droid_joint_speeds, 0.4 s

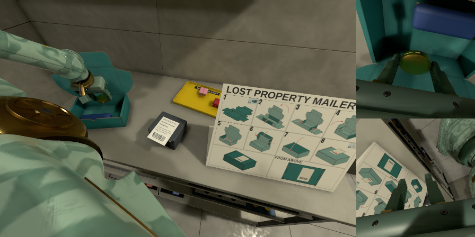R joints 105 65 -73 110 148 -111 -13, 477 -255 256, -4 37 -93, -99 -12 -1, 35. L joints 54 124 -80 117 90 -39 66, 279 629 98, 22 25 -94, -74 67 0, 57. Torso joints 195. Base. Head 45 50. Camera 187 54 513, 46 45 -77, 71 -71 0

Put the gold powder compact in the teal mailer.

[0.00, 0.00, 0.00, 0.00, 0.00, 0.00, 0.00, 0.68, 0.01, -0.34, -0.32, -0.20, -0.60, 0.25, 0.41, 0.53, 0.000, 0.000, 0.000, 0.000, 0.00, 0.00]
